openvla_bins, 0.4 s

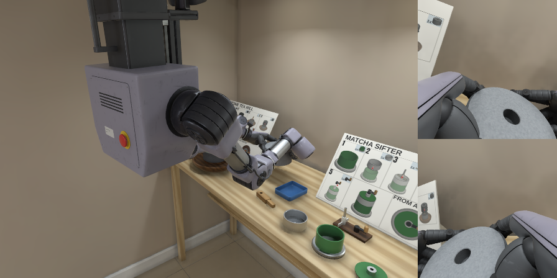R 355 62 1329, -49 32 81, 78 -24 57, 96, tips 6 -24 116, 27 113 121, 5 106 125, -11 41 63, -27 38 57. L 319 51 1365, 63 72 -29, -65 28 -70, 96, tips 5 21 118, 27 -113 121, 5 -107 125, -11 -41 62, -27 -38 57. Base. Camera 688, -3 -93 -36

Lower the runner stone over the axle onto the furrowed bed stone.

144 79 125 128 128 128 255 128 128 128 128 128 128 128 128 128 128 128 128 128 128 128 144 79 125 128 128 128 255 128 128 128 128 128 128 128 128 128 128 128 128 128 128 128 128 128 128
